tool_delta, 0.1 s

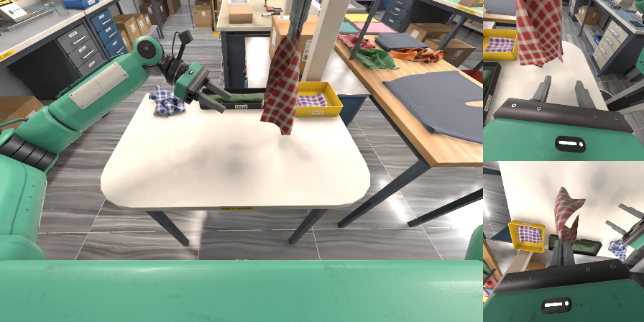R 121 134 476, -1 99 14, -93 4 -35, 2. L -50 292 436, 85 48 -21, -24 1 -97, 50. Base. Head 0 52. Camera 489, 0 79 61, 100 0 0

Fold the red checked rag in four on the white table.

R499499500500500496498 L502499501500500500500 B500500500
